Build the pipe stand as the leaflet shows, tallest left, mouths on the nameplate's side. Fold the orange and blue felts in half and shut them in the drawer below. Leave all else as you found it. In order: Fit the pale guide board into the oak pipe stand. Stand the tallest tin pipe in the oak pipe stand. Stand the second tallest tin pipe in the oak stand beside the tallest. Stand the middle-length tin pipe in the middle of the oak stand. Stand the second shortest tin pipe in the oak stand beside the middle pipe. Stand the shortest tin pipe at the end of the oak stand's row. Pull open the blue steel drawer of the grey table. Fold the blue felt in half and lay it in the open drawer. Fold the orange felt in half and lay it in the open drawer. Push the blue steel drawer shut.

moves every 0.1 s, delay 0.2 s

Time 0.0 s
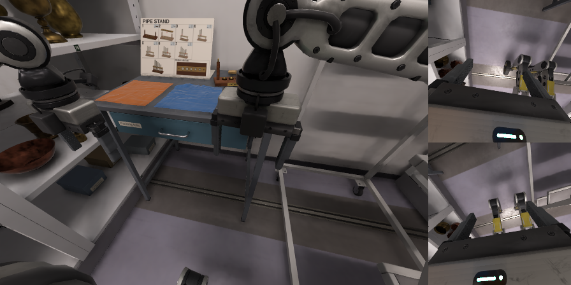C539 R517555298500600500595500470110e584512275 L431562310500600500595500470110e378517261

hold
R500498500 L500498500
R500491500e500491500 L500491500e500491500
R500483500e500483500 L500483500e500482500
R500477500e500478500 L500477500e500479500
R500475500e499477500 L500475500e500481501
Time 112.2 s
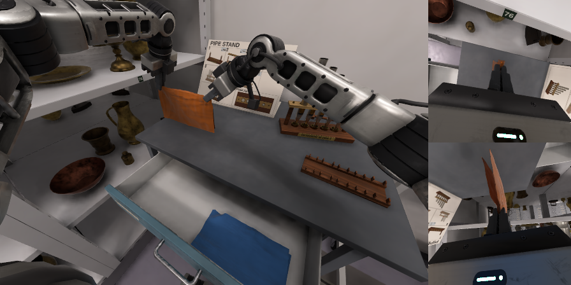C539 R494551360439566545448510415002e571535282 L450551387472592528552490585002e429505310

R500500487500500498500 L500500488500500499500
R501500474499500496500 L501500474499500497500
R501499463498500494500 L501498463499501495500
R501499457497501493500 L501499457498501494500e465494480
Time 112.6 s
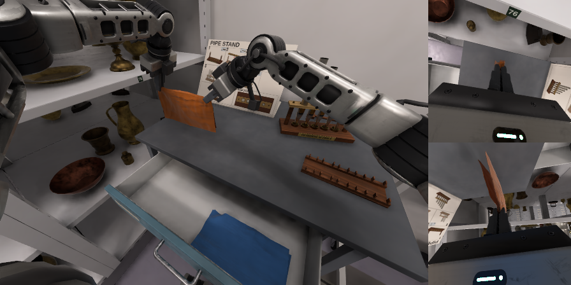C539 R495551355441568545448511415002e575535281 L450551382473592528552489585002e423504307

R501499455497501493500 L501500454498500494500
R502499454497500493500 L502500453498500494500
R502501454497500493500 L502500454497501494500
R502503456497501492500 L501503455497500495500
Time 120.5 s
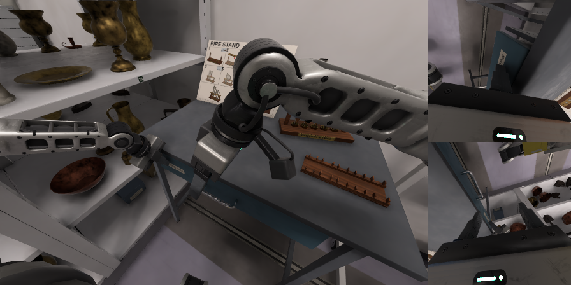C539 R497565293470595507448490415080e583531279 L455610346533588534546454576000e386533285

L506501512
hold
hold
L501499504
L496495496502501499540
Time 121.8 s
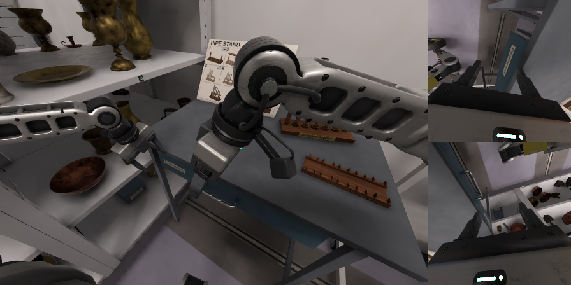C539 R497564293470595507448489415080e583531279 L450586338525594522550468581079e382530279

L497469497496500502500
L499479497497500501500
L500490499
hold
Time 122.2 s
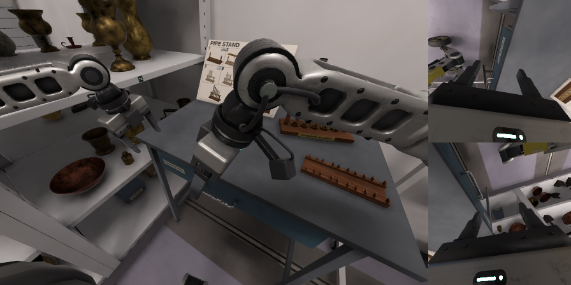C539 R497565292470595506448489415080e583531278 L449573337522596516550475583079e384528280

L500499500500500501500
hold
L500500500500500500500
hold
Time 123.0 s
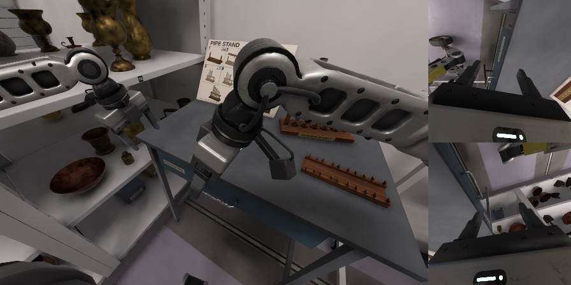C539 R497565292470595506448489415080e583531278 L449572337522596516550475583079e384528280

hold
hold
hold
hold
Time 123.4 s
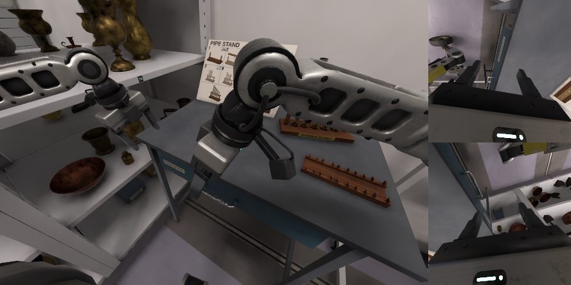C539 R497565292470595506448489415080e583531278 L449572337522596516550475583079e384528280

done
